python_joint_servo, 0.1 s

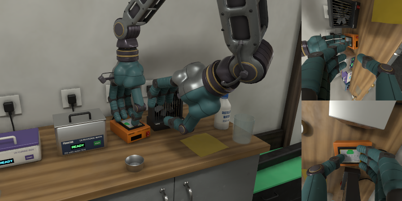R joints -6 64 -32 70 12 47 16, 821 -327 883, 0 0 -100, 84 -54 0, 53, tips 0 -41 232, 37 29 234, 0 41 235, -37 41 235. L joints -18 57 10 133 12 -56 -33, 621 -201 989, 68 -44 -59, -49 32 -81, 39, tips 0 35 232, 37 -32 235, 0 -32 235, -37 -32 235. Torso joints 193. Camera 381 527 1295, 35 -87 -34, -93 -38 0
right.servo_j([-0.101, 1.122, -0.556, 1.225, 0.208, 0.813, 0.278])
right.gripper.move(0.053)
right.move_thumb(0.000, -0.041, 0.232)
right.move_index(0.037, 0.029, 0.234)
right.move_middle(0.000, 0.041, 0.235)
right.move_ring(-0.037, 0.041, 0.235)
left.servo_j([-0.307, 0.997, 0.174, 2.317, 0.214, -0.983, -0.574])
left.gripper.move(0.039)
left.move_thumb(0.000, 0.035, 0.232)
left.move_index(0.037, -0.032, 0.235)
left.move_middle(0.000, -0.032, 0.235)
left.move_ring(-0.037, -0.032, 0.235)
torso.move(0.193)

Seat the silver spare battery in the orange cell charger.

right.servo_j([-0.099, 1.122, -0.554, 1.224, 0.210, 0.814, 0.276])
right.gripper.move(0.039)
right.move_thumb(0.000, -0.034, 0.230)
right.move_index(0.037, 0.033, 0.233)
right.move_middle(0.000, 0.036, 0.234)
right.move_ring(-0.037, 0.036, 0.233)
left.gripper.move(0.040)
left.move_index(0.037, -0.033, 0.235)
left.move_middle(0.000, -0.033, 0.235)
left.move_ring(-0.037, -0.033, 0.235)
